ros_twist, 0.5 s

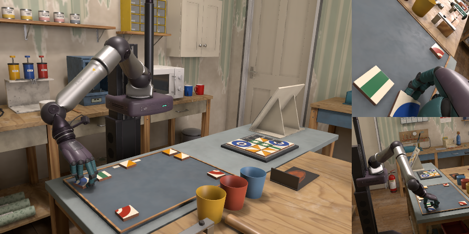R 436 -490 883, 1 0 -100, 97 22 1, 43, tips 15 18 124, 23 76 126, 7 76 125, -10 40 63, -21 39 57. Base. Camera 1239 -849 1311, -71 66 -24, 68 73 3

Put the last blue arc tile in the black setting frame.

twist: {linear: {x: 0.021, y: 0.101, z: 0.075}, angular: {x: -0.01, y: 0.01, z: 0.09}}
gripper: {position: 0.028}
thumb: {thumb_x: -0.001, thumb_y: 0.002, thumb_z: -0.001}
index: {index_x: 0.001, index_y: -0.007, index_z: -0.001}
middle: {middle_x: 0.000, middle_y: -0.004, middle_z: 0.000}
ring: {ring_x: 0.000, ring_y: 0.002, ring_z: -0.011}
little: {little_x: -0.001, little_y: 0.002, little_z: -0.007}
cmd_vel: {linear: {x: 0.000, y: 0.000}, angular: {z: 0.000}}
